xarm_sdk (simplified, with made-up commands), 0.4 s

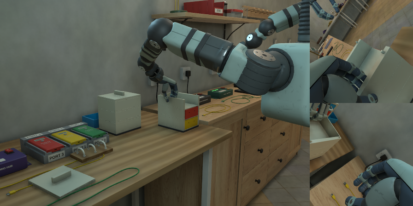R 509 -148 227, 15 5 -99, 91 39 15, 19, tips 13 23 104, 18 55 105, 3 55 105, -10 55 102. L 565 121 139, 1 -12 -99, 0 99 -12, 21, tips 13 -22 104, 18 -56 105, 3 -56 105, -10 -56 102. Base. Camera -392 850 399, 81 -55 -23, -56 -83 0
right.set_servo_cartesian([509.2, -147.9, 227.5, 171.2, 0.8, 113.4])
right.set_gripper_position(204)
right.move_thumb(12.7, 23.2, 104.4)
right.move_index(17.6, 55.4, 105.3)
right.move_middle(3.0, 54.9, 105.5)
right.move_ring(-10.2, 55.4, 101.8)
left.set_servo_cartesian([564.6, 120.8, 138.7, -173.3, 0.4, -180.0])
left.set_gripper_position(221)
left.move_thumb(13.0, -22.4, 104.1)
left.move_index(17.7, -55.7, 105.3)
left.move_middle(3.2, -56.2, 105.2)
left.move_ring(-10.4, -56.4, 102.3)
base.move(0.0, 0.0, 0.0)

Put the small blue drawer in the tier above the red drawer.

right.set_servo_cartesian([509.0, -147.8, 227.6, 171.2, 0.8, 113.4])
right.set_gripper_position(205)
right.move_thumb(12.7, 22.6, 104.4)
right.move_index(17.6, 55.6, 105.4)
right.move_middle(3.0, 54.4, 104.7)
right.move_ring(-10.7, 54.9, 101.8)
left.set_servo_cartesian([564.9, 120.5, 184.0, -173.3, 0.4, -180.0])
left.set_gripper_position(218)
left.move_thumb(13.1, -22.2, 104.1)
left.move_middle(2.9, -56.2, 105.2)
left.move_ring(-10.3, -55.7, 102.2)
base.move(0.1, 0.1, 0.0)
